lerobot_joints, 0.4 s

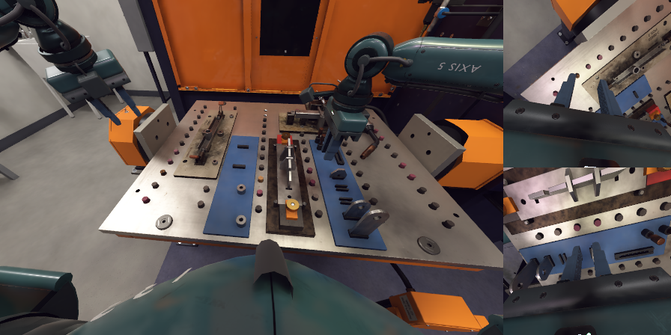R joints 113 38 -104 100 -72 87 -31, 459 -159 106, 0 1 -100, 100 -1 0, 20. L joints 108 68 -82 105 -86 99 -102, 457 341 186, 27 0 -96, 63 -76 18, 38. Torso joints 251. Base. Head 5 45. Camera 110 7 381, 70 6 -71, 9 -100 0
{"right_j1.pos": 112.9, "right_j2.pos": 38.5, "right_j3.pos": -104.1, "right_j4.pos": 99.7, "right_j5.pos": -72.0, "right_j6.pos": 87.2, "right_j7.pos": -31.0, "right_grip.pos": 18, "left_j1.pos": 108.4, "left_j2.pos": 67.7, "left_j3.pos": -82.4, "left_j4.pos": 105.1, "left_j5.pos": -86.0, "left_j6.pos": 99.4, "left_j7.pos": -101.5, "left_grip.pos": 34, "t1.pos": 250.9, "forward.pos": 0.0, "left.pos": 0.0, "turn_left.pos": 0.0, "pan.pos": 5.0, "tilt.pos": 45.0}

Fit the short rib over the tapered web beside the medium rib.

{"right_j1.pos": 110.9, "right_j2.pos": 48.5, "right_j3.pos": -107.4, "right_j4.pos": 102.1, "right_j5.pos": -76.7, "right_j6.pos": 85.8, "right_j7.pos": -38.6, "right_grip.pos": 18, "left_j1.pos": 108.4, "left_j2.pos": 67.7, "left_j3.pos": -82.4, "left_j4.pos": 105.2, "left_j5.pos": -86.1, "left_j6.pos": 99.4, "left_j7.pos": -101.5, "left_grip.pos": 34, "t1.pos": 251.3, "forward.pos": -0.1, "left.pos": 0.0, "turn_left.pos": 0.0, "pan.pos": 4.9, "tilt.pos": 44.9}
